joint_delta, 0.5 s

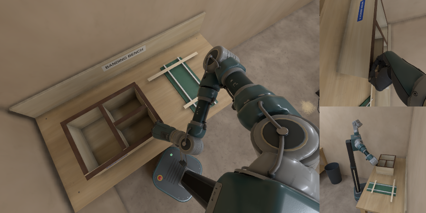R joints 47 53 -116 136 -21 -94 63, 309 -164 942, 28 -51 -81, 87 49 0, 0, tips 17 39 105, 20 49 106, 6 44 66, -10 42 59, -22 41 53. Torso joints 867. Base. Camera 275 -32 1645, 12 -30 -95, -88 -48 4

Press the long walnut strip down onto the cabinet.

R537334548410596508429500t501506498i500497499m500501497r500500498l500501498 T499
